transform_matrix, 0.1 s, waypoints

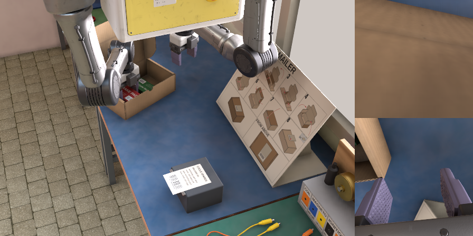R 366 -176 982, 0 0 -100, 41 -91 0, 65. L 349 49 893, -1 0 -100, 42 -91 0, 59. Base. Camera -941 334 1916, 71 -26 -66, -35 -94 0
right matrix: 0.910 0.414 -0.003 0.366 0.414 -0.910 0.000 -0.176 -0.003 -0.001 -1.000 0.982; gripper: 0.065
left matrix: 0.910 0.415 -0.007 0.349 0.415 -0.910 -0.001 0.049 -0.007 -0.002 -1.000 0.893; gripper: 0.059
base: 0.000 0.000 0.000

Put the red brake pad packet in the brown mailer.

right matrix: 0.914 0.406 -0.001 0.365 0.406 -0.914 -0.002 -0.176 -0.002 0.001 -1.000 0.981
left matrix: 0.914 0.405 -0.002 0.349 0.405 -0.914 0.002 0.049 -0.001 -0.003 -1.000 0.892; gripper: 0.072
